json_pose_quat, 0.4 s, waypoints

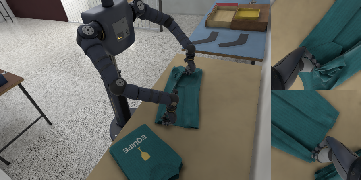R 482 -146 42, -67 -18 -72, 69 19 -70, 0, tips 16 38 126, 21 52 126, 8 51 126, -12 47 122, -28 49 109. L 402 342 57, -57 -6 -82, -81 -9 57, 0, tips 6 -53 119, 20 -36 119, 4 -60 131, -11 -42 119, -28 -49 109. Base. Camera 859 -744 942, -53 54 -66, 79 59 -15
{"right": {"position": [0.482, -0.146, 0.042], "rotation": [0.231, -0.563, -0.736, 0.297], "gripper": 0.000, "thumb": [0.016, 0.038, 0.126], "index": [0.021, 0.052, 0.126], "middle": [0.008, 0.051, 0.126], "ring": [-0.012, 0.047, 0.122], "little": [-0.028, 0.049, 0.109]}, "left": {"position": [0.402, 0.342, 0.057], "rotation": [0.225, 0.711, -0.635, -0.201], "gripper": 0.000, "thumb": [0.006, -0.053, 0.119], "index": [0.020, -0.036, 0.119], "middle": [0.004, -0.060, 0.131], "ring": [-0.011, -0.042, 0.119], "little": [-0.028, -0.049, 0.109]}, "base": [0.000, 0.000, 0.000]}

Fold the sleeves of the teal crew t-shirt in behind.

{"right": {"position": [0.486, -0.144, 0.040], "thumb": [0.022, 0.086, 0.097], "index": [0.018, 0.025, 0.112], "middle": [0.005, 0.038, 0.119], "ring": [-0.012, 0.048, 0.122]}, "left": {"position": [0.404, 0.342, 0.054], "thumb": [0.020, -0.081, 0.101], "index": [0.018, -0.025, 0.112], "middle": [0.005, -0.033, 0.117], "little": [-0.028, -0.050, 0.109]}}
